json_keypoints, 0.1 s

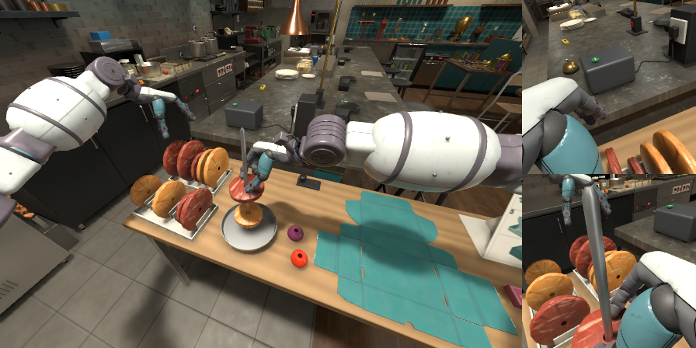R 610 90 253, -24 52 -82, 90 43 0, 24, tips 22 27 153, 22 89 155, 9 54 92. L 864 400 287, -8 -34 -94, -95 30 -3, 119, tips 21 18 150, 30 -131 153, 6 -134 152. Base. Head 6 41. Camera 221 9 624, 75 8 -66, 10 -99 0
{"right": {"points": [639.6, 27.3, 351.6, 590.6, 80.5, 253.4, 630.0, 99.3, 253.6], "thumb": [21.9, 27.4, 152.8], "index": [22.1, 88.7, 155.0], "middle": [8.7, 54.3, 92.5]}, "left": {"points": [873.6, 440.6, 399.3, 797.9, 421.1, 284.8, 930.2, 378.8, 288.8], "thumb": [21.3, 17.6, 149.9], "index": [29.6, -130.5, 153.2], "middle": [5.8, -134.2, 152.4]}, "base": [0.0, 0.0, 0.000], "head": [0.101, 0.720]}

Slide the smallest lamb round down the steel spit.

{"right": {"points": [640.7, 25.8, 301.9, 592.2, 78.8, 203.4, 630.9, 97.1, 203.5], "thumb": [18.6, 27.9, 152.5], "index": [22.1, 86.7, 154.0], "middle": [8.7, 54.3, 92.6]}, "left": {"points": [880.8, 441.3, 353.2, 811.1, 443.0, 233.3, 943.2, 400.0, 236.4], "index": [29.7, -134.2, 151.6], "middle": [6.1, -135.2, 152.6]}, "base": [-0.1, -0.1, 0.000], "head": [0.103, 0.720]}
